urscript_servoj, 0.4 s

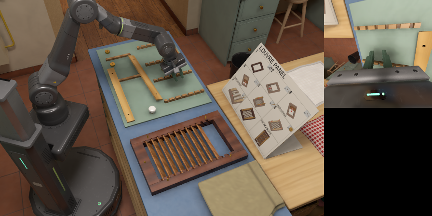R joints 56 41 76 1 44 86, 356 -544 971, 19 -26 -94, -57 75 -33, 22. Torso joints 451. Base. Camera -695 -747 2001, 62 17 -76, 27 -96 0
servoj([0.9710, 0.7093, 1.3286, 0.0156, 0.7671, 1.5089])
rq_move(204)
set_torso([0.451])
set_base([0.000, 0.000, 0.0000])

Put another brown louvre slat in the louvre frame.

servoj([0.7954, 0.7734, 1.2003, -0.0375, 0.9391, 1.7150])
set_base([0.000, 0.000, 0.0001])
